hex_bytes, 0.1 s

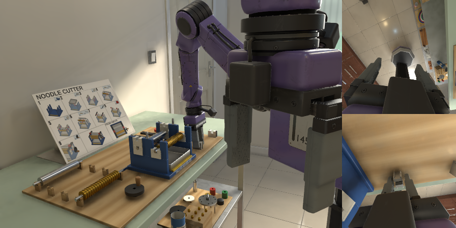R 94 423 1097, 10 99 -6, 51 0 86, 32. L 99 138 268, 0 100 0, -46 0 89, 94. Base. Camera 456, -1 26 97, 100 4 0

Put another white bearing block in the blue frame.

800800800800800800FFF800800800800800800000800800800
